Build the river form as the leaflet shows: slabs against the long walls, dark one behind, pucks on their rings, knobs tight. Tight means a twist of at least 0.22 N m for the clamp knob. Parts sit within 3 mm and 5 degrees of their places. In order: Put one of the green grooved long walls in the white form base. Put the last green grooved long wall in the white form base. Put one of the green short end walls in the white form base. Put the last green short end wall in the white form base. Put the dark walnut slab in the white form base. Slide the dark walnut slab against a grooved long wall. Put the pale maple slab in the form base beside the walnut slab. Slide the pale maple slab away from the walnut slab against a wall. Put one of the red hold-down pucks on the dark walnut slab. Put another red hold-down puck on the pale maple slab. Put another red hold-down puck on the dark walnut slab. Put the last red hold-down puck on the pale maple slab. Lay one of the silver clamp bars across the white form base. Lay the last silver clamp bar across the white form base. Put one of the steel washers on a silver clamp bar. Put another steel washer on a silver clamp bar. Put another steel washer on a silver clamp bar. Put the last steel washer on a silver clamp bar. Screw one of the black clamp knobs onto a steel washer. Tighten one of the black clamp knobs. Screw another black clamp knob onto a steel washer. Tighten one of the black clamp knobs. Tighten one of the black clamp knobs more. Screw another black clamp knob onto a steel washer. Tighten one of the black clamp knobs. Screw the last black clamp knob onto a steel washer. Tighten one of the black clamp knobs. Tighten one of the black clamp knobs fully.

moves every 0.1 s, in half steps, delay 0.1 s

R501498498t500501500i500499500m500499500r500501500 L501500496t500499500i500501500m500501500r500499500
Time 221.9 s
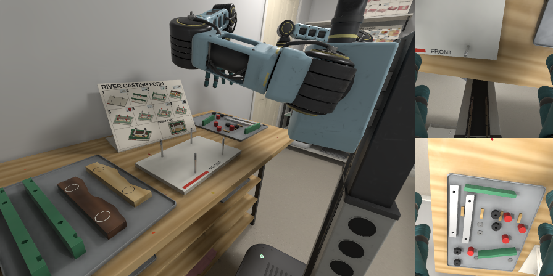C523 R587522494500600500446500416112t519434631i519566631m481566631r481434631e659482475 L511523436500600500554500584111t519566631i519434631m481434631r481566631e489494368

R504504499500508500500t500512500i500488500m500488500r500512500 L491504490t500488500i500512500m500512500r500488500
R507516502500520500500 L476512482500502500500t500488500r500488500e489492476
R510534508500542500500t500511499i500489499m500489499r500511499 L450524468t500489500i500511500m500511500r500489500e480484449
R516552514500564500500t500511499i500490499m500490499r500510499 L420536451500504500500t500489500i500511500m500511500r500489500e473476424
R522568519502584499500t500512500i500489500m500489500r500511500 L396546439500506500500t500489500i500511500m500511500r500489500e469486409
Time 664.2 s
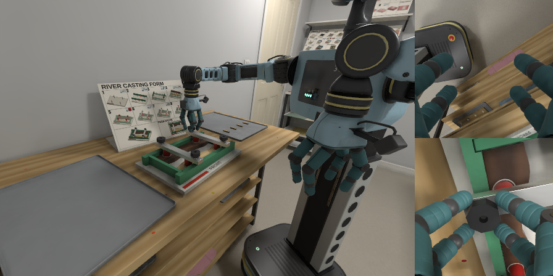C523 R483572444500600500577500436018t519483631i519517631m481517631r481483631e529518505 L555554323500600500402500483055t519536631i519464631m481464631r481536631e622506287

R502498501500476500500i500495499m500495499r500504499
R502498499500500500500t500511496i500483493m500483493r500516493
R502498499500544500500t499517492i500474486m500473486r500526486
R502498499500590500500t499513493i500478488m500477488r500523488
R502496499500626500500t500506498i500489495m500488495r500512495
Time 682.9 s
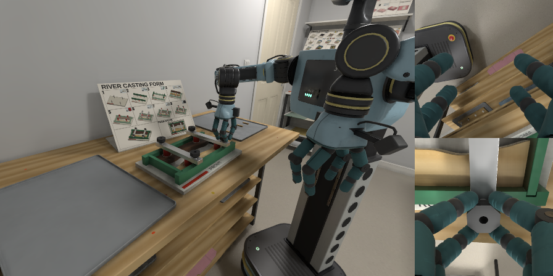C523 R517572418500600500560500580009t519487630i519512631m481512630r481487630e523521494 L555554323500600500402500483055t519536631i519464631m481464631r481536631e622506287

Rt500505498i500491496m500491496r500509496
Rt500508497i500487495m500487495r500513495
R502498499500508500500t500506498i500489496m500489496r500511496
R500498500500546500500i500490496m500491496r500510496
R500498500500590500500t499505498i500491496r500508496
R501498502500626500500t499504498i500493497m500492497r500506497
R502498501500644500500t500503499i500495498m500493498r500505499
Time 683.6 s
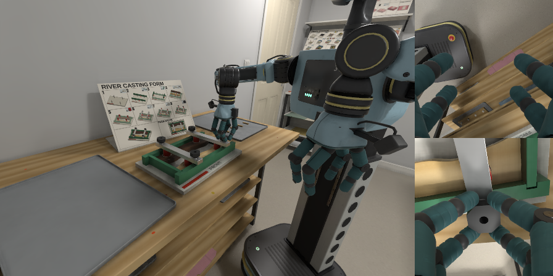C523 R517572418500600500584500554007t519488630i519511630m481513631r481489630e523521494 L555554323500600500402500483055t519536631i519464631m481464631r481536631e622506287

R502498501500648500500m500492497e499502498
R502498501500650500500t500505498i500493497m500490496r500506497
R501498502500652500500i500495498m500491496r500504498
R501498502500652500500m500492497r500505498
R501498502500652500500t499503499m500493498r500504499
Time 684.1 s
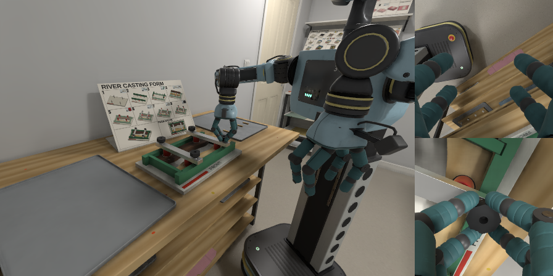C523 R517572418500600500590500456005t519488630i519509630m481512630r481491630e523523494 L555554323500600500402500483055t519536631i519464631m481464631r481536631e622506287

R501498502500652500500m500494498r500503499
R501498502500652500500i500497499e499504498
R502498501499652498500i500498499m500495498r500502499
R502498501500652500500t500502500i500499500r500501500
R502498501500652500500t500501500m500496499r500500499
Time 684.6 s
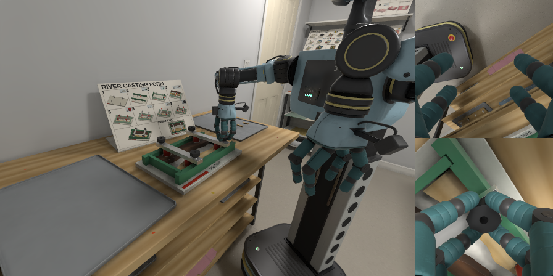C523 R517572418500600500509500400005t519488630i519509630m481512631r481491630e523524494 L555554323500600500402500483055t519536631i519464631m481464631r481536631e622506287

R502498501500652500500i500501500m500497499r500499500
R502498501498652501500m500498499
R502498501498652501500i500501500e502506499
R502498501498652501500t499500500m500499500r500499501
R502498501500652500500i500501501
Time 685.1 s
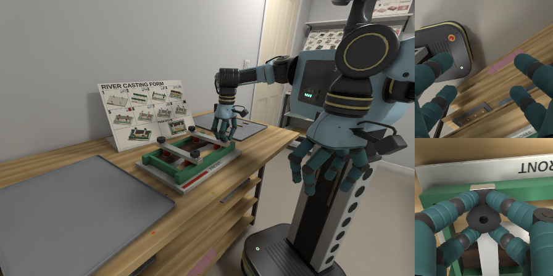C523 R517572418500600500419500441006t519488631i519510630m481512631r481490630e524526494 L555554323500600500402500483055t519536631i519464631m481464631r481536631e622506287

R502498501500652500500m500499500
R501498502500652500500i500502500e501508498
R501498502500652500500i500502500r500498500
R502498501500652500500
R502498501500650500500m500499500
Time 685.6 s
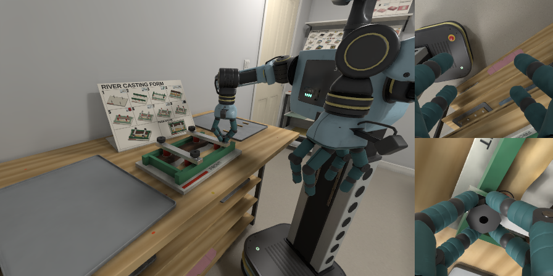C523 R517572418500600500408500540006t519488631i519510630m481512631r481490630e524528493 L555554323500600500402500483055t519536631i519464631m481464631r481536631e622506287

R502498501500650500500e501508496
R502498501500644500500
R502498501500606500500t500498500i500504501m500502500r500496501
R502498501500562500500t500494500i500509501m500507500r500491501
Rt500491500i500512501m500509500r500488501
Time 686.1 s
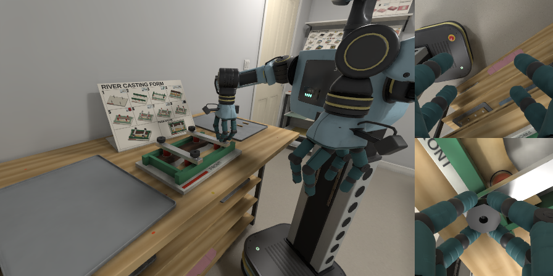C523 R517572418500600500468500595012t519485631i519513630m481514631r481487630e525529493 L555554323500600500402500483055t519536631i519464631m481464631r481536631e622506287

Rt500492501i500511501m500509500r500489501
Rt500495500m500505500
Rt500498500i500502500r500498500
hold
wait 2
R500500500501456502500
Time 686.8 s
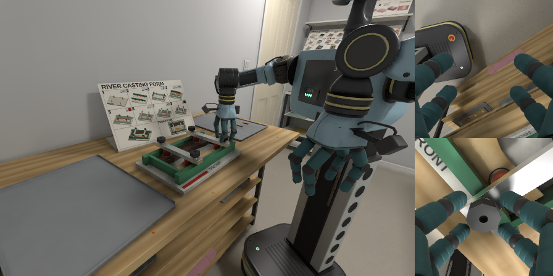C523 R517572418500600500472500596029t519477631i519523631m481523631r481477631e524529493 L555554323500600500402500483055t519536631i519464631m481464631r481536631e622506287

R500500500501412502500
R500500500500374500500
R501498502500360500500e497486503
R501498502498356501500
R502498501498356501500
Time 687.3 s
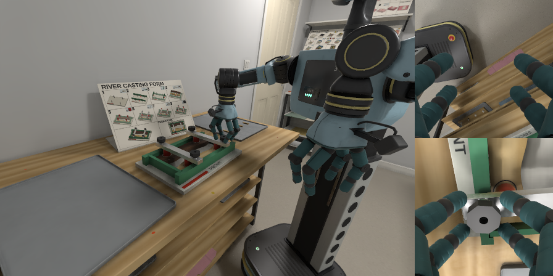C523 R517572418500600500414500551029t519477631i519523631m481523631r481477631e524528493 L555554323500600500402500483055t519536631i519464631m481464631r481536631e622506287

R502500501500354500500
R502500499500354500500
R501500502500354500500
R502500501500356500500e497486503
R501498502500356500500
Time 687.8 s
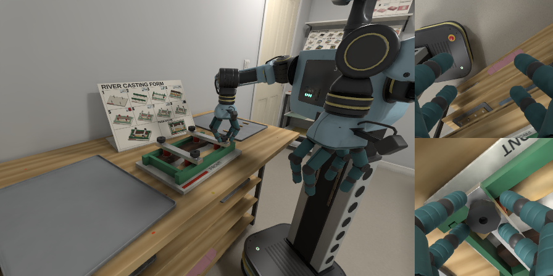C523 R517572418500600500410500456029t519477631i519523631m481523631r481477631e524526494 L555554323500600500402500483055t519536631i519464631m481464631r481536631e622506287

R502498501500356500500
R502498501500354500500
R502498499500354500500
R502500501500354500500
R502500501500354500500
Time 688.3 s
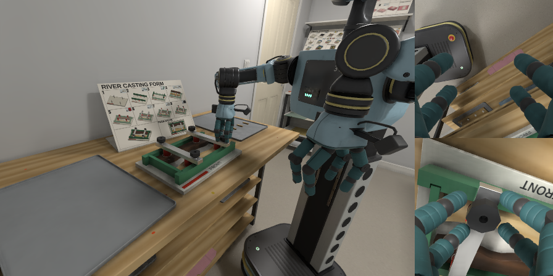C523 R517572418500600500488500401029t519477631i519523631m481523631r481477631e523524494 L555554323500600500402500483055t519536631i519464631m481464631r481536631e622506287

R501500502500354500500
R501498502501354502500e498490499
R500498500501356502500
R502498499501356502500
R502500501500356500500
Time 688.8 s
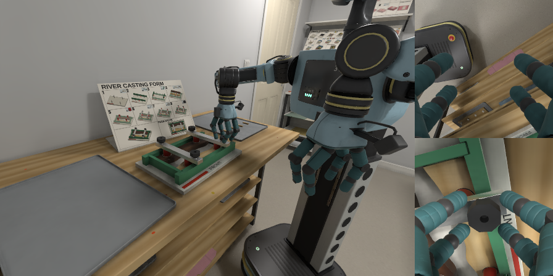C523 R517572418500600500570500429029t519477631i519523631m481523631r481477631e523523494 L555554323500600500402500483055t519536631i519464631m481464631r481536631e622506287

R502500501500354500500
R502500501500354500500e498490501
R502498501500354500500t500505500i500495500m500494500r500505500
R502498501500354500500
R502498501500362500500t500505500i500495500m500494500r500505500
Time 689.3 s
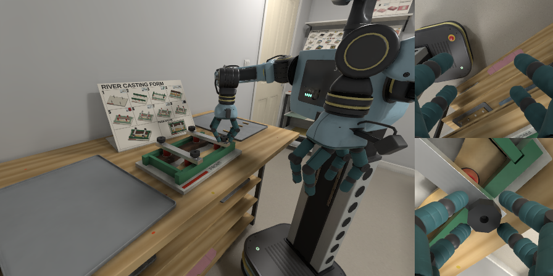C523 R517572418500600500596500530023t519481631i519519631m481519631r481481631e523521494 L555554323500600500402500483055t519536631i519464631m481464631r481536631e622506287

R501500502498398501500t500505500i500495500m500494500r500505500
Rt500505500i500495500r500505500
Rt500507498i500489496m500488496r500511496
R502498501501500502500t500515493i500477489m500477488r500523489
R502498499500542500500t499500500i500499500m500500499r500500501
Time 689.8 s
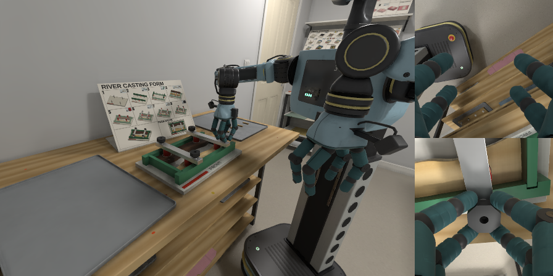C523 R517572418500600500574500568007t519488630i519512630m481511630r481488630e523521494 L555554323500600500402500483055t519536631i519464631m481464631r481536631e622506287

R500498500500586500500m500500501r500499501
R500498500500620500500t500502500i500497499m500494498r500504499e499502496
R502498501500636500500t500508497i500491496m500486495r500509496
R502500501500642500500i500490496m500483493r500510496
R502498499500644500500m500489496
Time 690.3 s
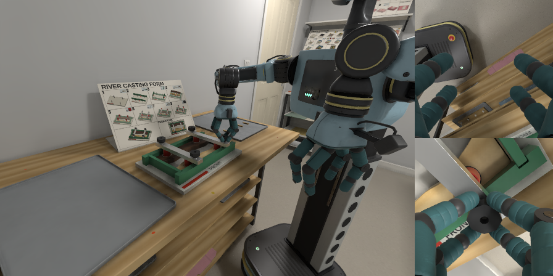C523 R517572418500600500599500512005t519489630i519510630m481512631r481490630e523522494 L555554323500600500402500483055t519536631i519464631m481464631r481536631e622506287

R502498499500644500500t500504499i500495498m500492497r500506498
R500498500500644500500t500503500i500497499m500494498r500504499e498504494
R500498500499644498500t500502500m500495498r500503499
R500498500499644498500t500501499i500498499m500496498r500502499
R500498500499644498500t500501500i500499500m500497499
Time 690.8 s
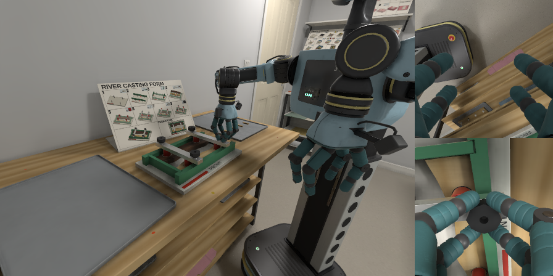C523 R517572418500600500565500424005t519489631i519510630m481512631r481489630e523523494 L555554323500600500402500483055t519536631i519464631m481464631r481536631e622506287

R500500500500644500500m500498499r500501500
R500498500500644500500t499500500i500500501e499504498
R500500500500644500500i500501500m500498499r500501500
R500500500500644500500m500499499r500500499
R501500502500644500500r500499500
